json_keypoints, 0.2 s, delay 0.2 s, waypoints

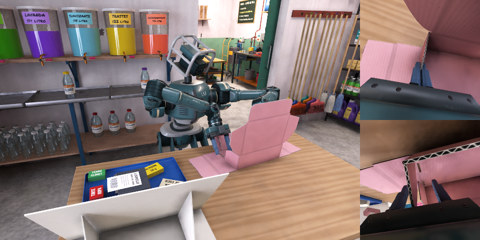R 451 31 895, 61 7 -79, -11 99 0, 60. L 457 292 896, 58 3 -82, 6 -100 1, 2. Base. Camera 1210 -424 1429, -87 27 -40, 30 95 0
{"right": {"points": [377.5, 22.4, 989.4, 455.1, -8.9, 894.6, 446.3, 70.3, 894.8]}, "left": {"points": [387.5, 288.3, 993.4, 457.5, 280.7, 895.6, 456.3, 302.7, 895.5]}, "base": [0.0, 0.0, 0.000]}

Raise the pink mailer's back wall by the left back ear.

{"right": {"points": [426.3, 28.8, 976.5, 497.1, 11.7, 877.9, 491.6, 61.2, 878.0]}, "left": {"points": [389.8, 289.9, 987.5, 456.6, 282.6, 887.6, 455.5, 302.6, 887.4]}}
